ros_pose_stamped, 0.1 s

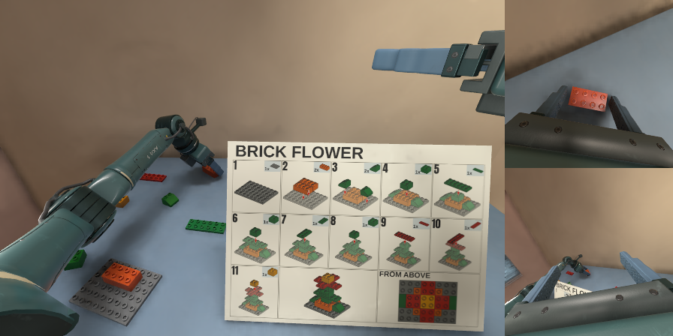R 471 -18 393, 59 80 -7, 80 -60 -6, 110. L 667 435 23, 52 -18 -83, -33 -95 0, 77. Base. Head 24 31. Camera 111 37 428, 78 35 -52, 41 -91 0
right_pose: {position: {x: 0.4715, y: -0.0183, z: 0.3927}, orientation: {x: -0.662, y: -0.310, z: -0.600, w: 0.324}}
right_gripper: {position: 0.1100}
left_pose: {position: {x: 0.6665, y: 0.4347, z: 0.0235}, orientation: {x: 0.945, y: -0.157, z: 0.284, w: 0.049}}
left_gripper: {position: 0.0773}
base: {forward: 0.0000, left: 0.0000, turn_left: 0.000}
head: {pan: 0.420, tilt: 0.548}

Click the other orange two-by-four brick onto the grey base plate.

left_pose: {position: {x: 0.6661, y: 0.4357, z: 0.0234}, orientation: {x: 0.945, y: -0.157, z: 0.284, w: 0.049}}
left_gripper: {position: 0.0373}
